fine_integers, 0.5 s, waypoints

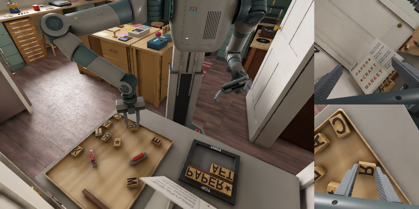R 390 -338 878, -1 0 -100, -23 97 0, 44. L 360 128 1059, 83 -54 15, -32 -67 -67, 128. Base. Camera 968 -223 1530, -75 1 -66, 0 100 2
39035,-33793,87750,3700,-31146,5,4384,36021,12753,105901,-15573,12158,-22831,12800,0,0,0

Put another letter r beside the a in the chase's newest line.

42630,-28102,92827,-2172,-31320,14,3393,35986,12732,105917,-15581,12152,-22837,12800,1,-1,2
